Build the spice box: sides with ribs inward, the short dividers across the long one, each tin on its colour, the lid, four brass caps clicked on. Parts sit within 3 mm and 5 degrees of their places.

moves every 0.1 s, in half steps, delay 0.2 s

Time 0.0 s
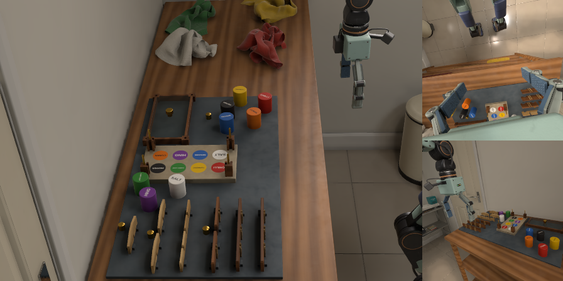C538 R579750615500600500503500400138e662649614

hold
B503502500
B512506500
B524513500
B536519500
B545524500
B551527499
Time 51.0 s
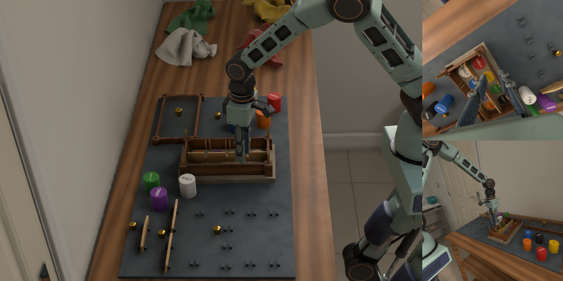C538 R505792609496600501463500407033e569665582

R436504410497548508500e480526437
R436506410497548508500
R436506410496548506500
R437506411494546507500
R438506413495546509500
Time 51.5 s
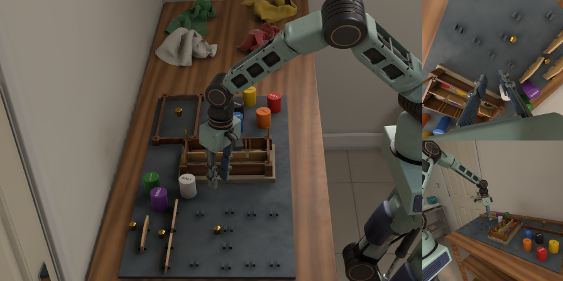C538 R486794582491600502424494435033e562674562

R436506410495548509500
R436506410494548507500
R437506411492546508500
R437504411492546508500
R440504412492546508500
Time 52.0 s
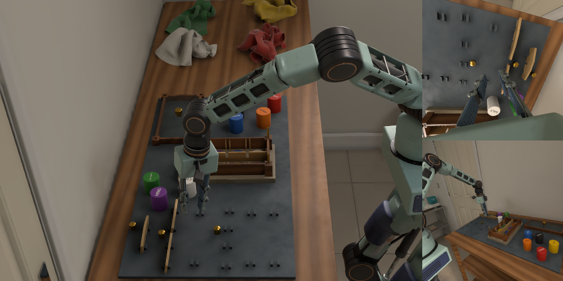C538 R469796558486599502404487474033e557686548

R447508425494540507500
R460510445494530507500
R473510466496518506500
R488510486497508503500
R496506495
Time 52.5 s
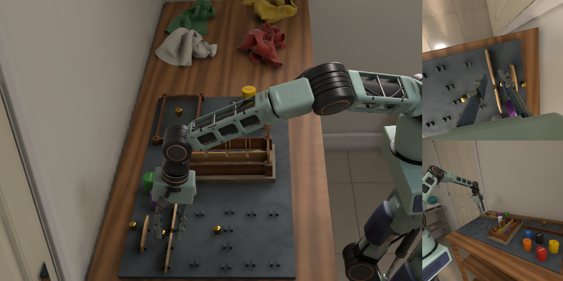C538 R457798540482598502402482506033e553699540

hold
hold
hold
hold
R506510498
R509520496499500503500
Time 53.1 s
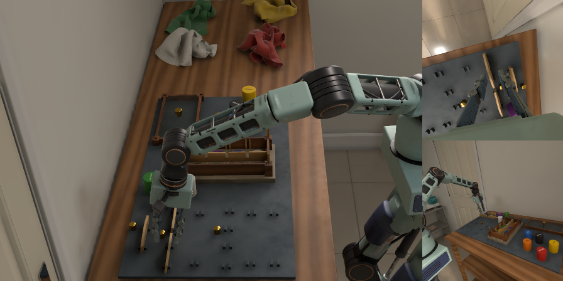C538 R456799540481598502402481507033e553699540

R509524496
R504520498
R500514500
R500508500
R500502500
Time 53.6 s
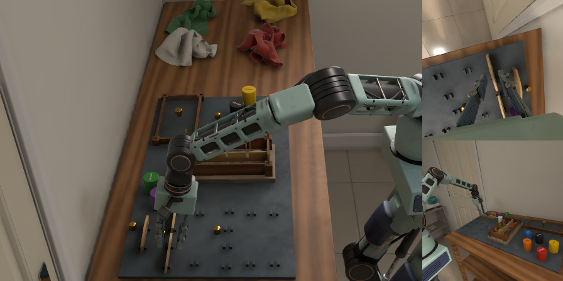C538 R458804539480598501402480507033e553700539

hold
R500500500500500500467
hold
R500500500
hold
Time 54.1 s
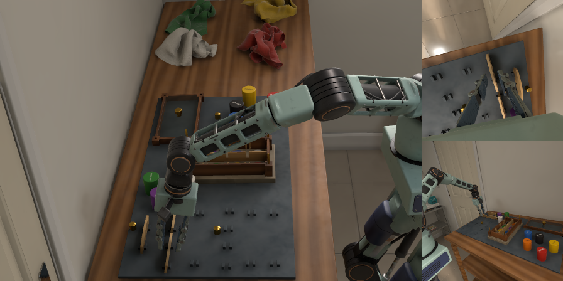C538 R458804539480598501402480507021e553700539

hold
hold
hold
hold
R502486499
R503468503
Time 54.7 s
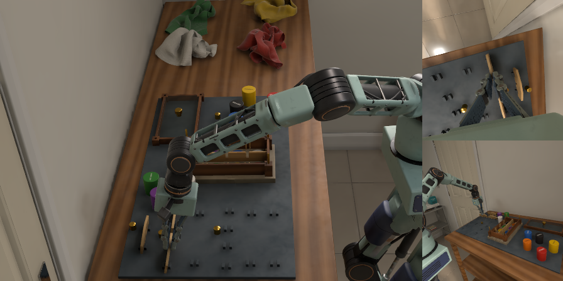C538 R458804539480598501402480507005e553700539

R506442510
R512424523
R523422549498500496500e524450520
R533438573500500494500
R539464592500500494500
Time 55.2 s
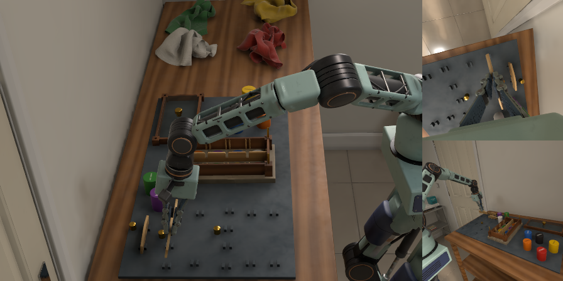C538 R461789544480598501402480507005e558690541

R544482601499500492500
R546496604501500491500
R544502605501500491500
R545504603501500493500
R546504604500500494500
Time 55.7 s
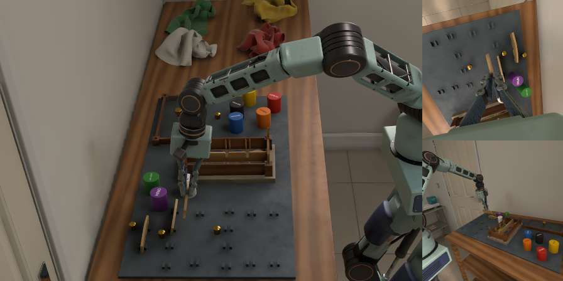C538 R472784571486599500401486507005e561679553

R546504604500500494500
R543504603501500491500
R542502602501500491500
R545502603501500493500e492496538
R546502604500500494500
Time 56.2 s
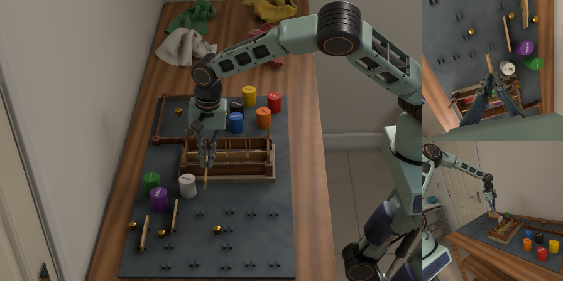C538 R484785599493600500400493507005e560675566

R543504599500500494500
R537506589500500494500
R528506568500500496500
R517508541
R508510518
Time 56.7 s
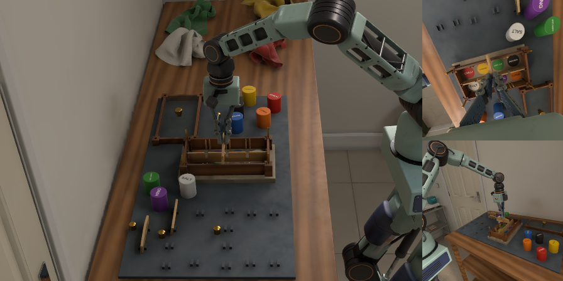C538 R494786623497600499400498507005e559674575

R502508504502500499500
hold
hold
hold
R498500501
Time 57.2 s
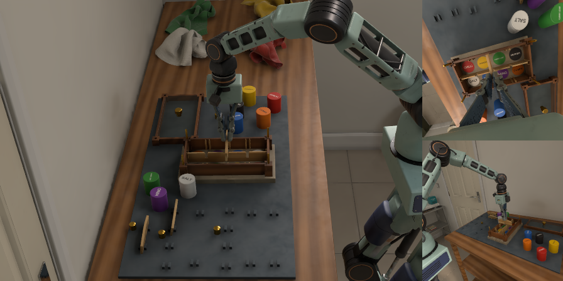C538 R496787627498600500400498507005e557675578

hold
R500500500
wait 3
R497506503500500496500
R494510507501500493500
R495514504
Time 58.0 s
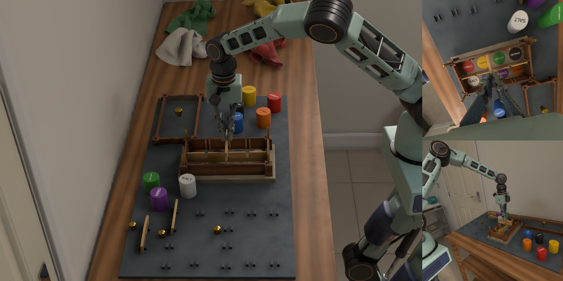C538 R496788627499600500400499507005e556676578

R499518503499500498500
R501530502
R500542500
R500540500
R500534500
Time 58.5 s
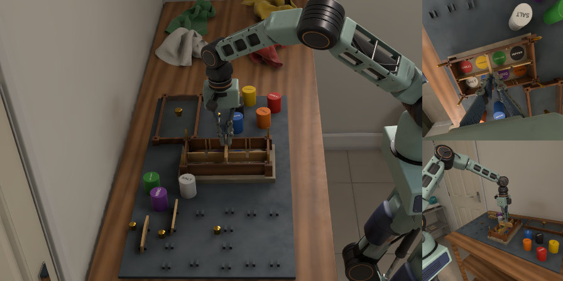C538 R495794628502600499400502507005e552680579

R500528500
R499520498
R500512500
R500508500
R500504500
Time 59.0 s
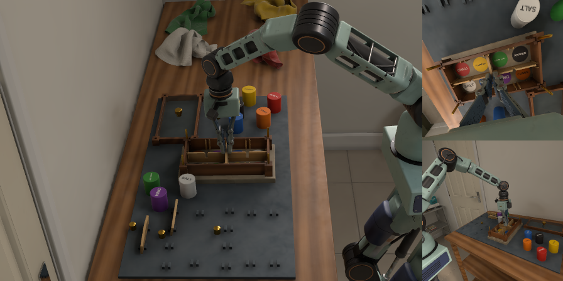C538 R495799628502600499400502506005e551682579

R500500500500500500510
R500498500
hold
hold
hold
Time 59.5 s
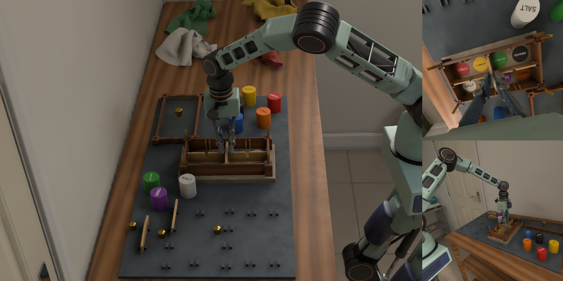C538 R495799628502600499400502506016e551682579

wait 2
R499486498
R496472495500500500513
R482462477501500502500
R466464454501500502500
R447476429502500504500
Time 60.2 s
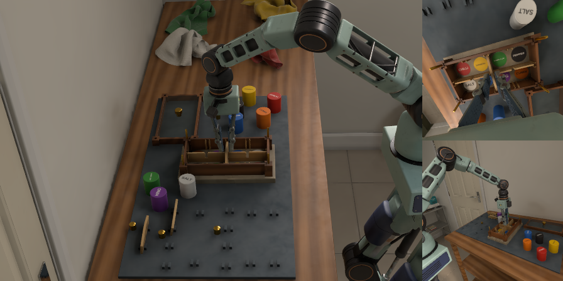C538 R494795627501600500400501507020e553680578

R438494418502500504500
R432506414500500506500e486526456
R432508414500500506500
R432508414500500506500
R431510412500500506500
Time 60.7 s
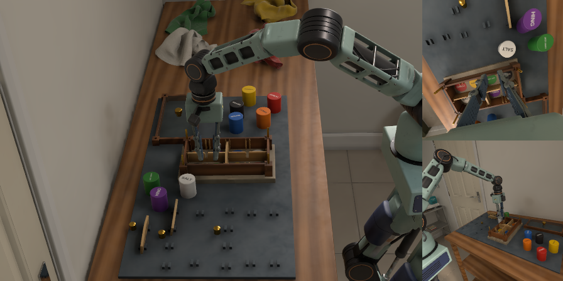C538 R480791609498600500400498507029e552683570

R432510414499500507500
R431510412499500507500
R431510412500500506500
R431510412501500508500
R432508414499500509500
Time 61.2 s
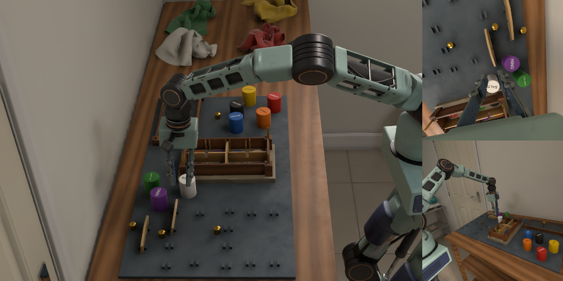C538 R460794583493600501400493507029e545696560

R432508416499500507500
R442510429500500506500
R453512444
R469510463500500504500
R484512483
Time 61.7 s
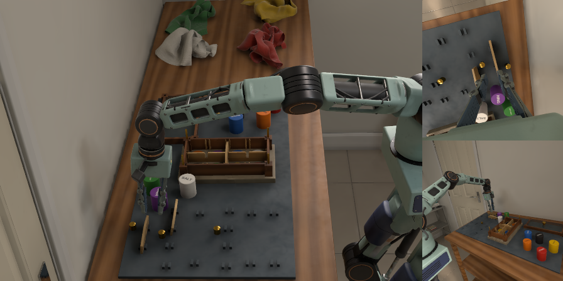C538 R443797561488599502401487507029e538714557

R493506494
hold
hold
R500500500
hold
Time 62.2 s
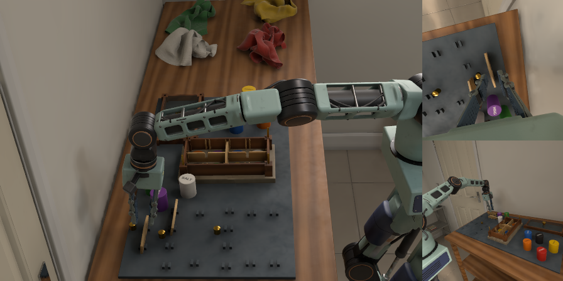C538 R440799557486599502401486507029e537717558

hold
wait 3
R503510497498500501500
R505518496499500503500
R504522494
R500520496
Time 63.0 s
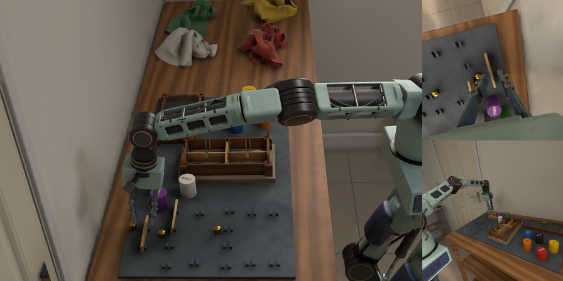C538 R441800557486599501401486507029e538716557

R500514500
R500508500
hold
hold
R498500501500500500471
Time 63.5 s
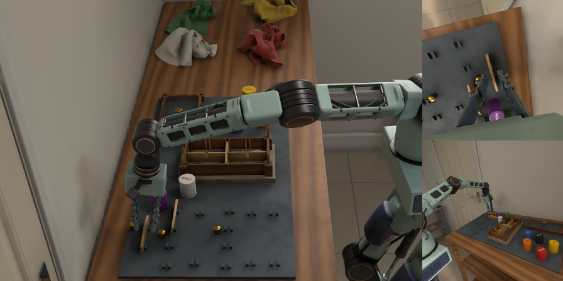C538 R441804556485599501401485507029e538717556

hold
R501500502
hold
hold
hold
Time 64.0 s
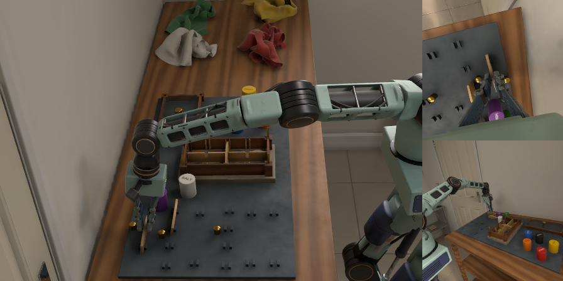C538 R441804556485599501401485507006e538717556

hold
hold
R502486499
R504470500
R508446510
R514432524499500498500
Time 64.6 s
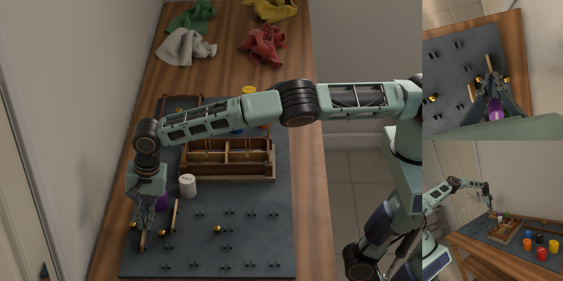C538 R441802556485599501401485507005e538716556

R526426548498500496500
R537432567500500496500e522438510
R544444579500500494500
R549454586500500494500
R549464592501500493500
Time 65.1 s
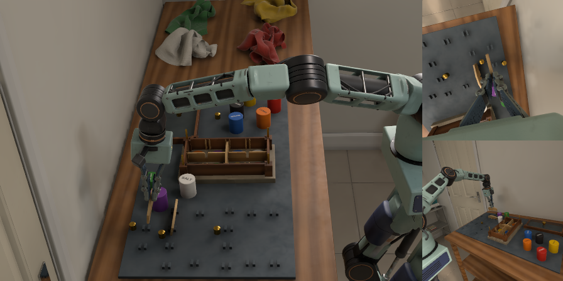C538 R449783570487599500401487507005e544699558

R551472591501500493500
R551480591500500494500
R552482593500500494500
R552486593500500494500
R551492591501500493500
